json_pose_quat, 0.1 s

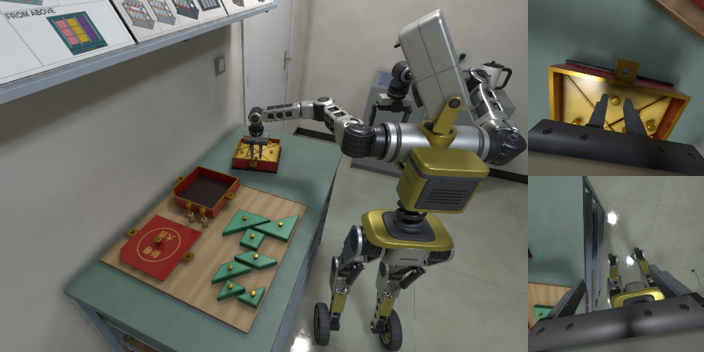R 274 52 1153, 0 0 -100, 0 -100 0, 110. L 375 572 914, 0 0 -100, 9 100 0, 27. Base. Camera -727 479 1664, 78 4 -62, 6 -100 2
{"right": {"position": [0.274, 0.052, 1.153], "rotation": [0.000, -1.000, 0.000, 0.000], "gripper": 0.110}, "left": {"position": [0.375, 0.572, 0.914], "rotation": [0.002, -0.047, -0.999, 0.002], "gripper": 0.027}, "base": [0.000, 0.000, 0.000]}

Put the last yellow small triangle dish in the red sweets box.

{"left": {"position": [0.375, 0.571, 0.905], "rotation": [0.001, -0.046, -0.999, 0.001]}}
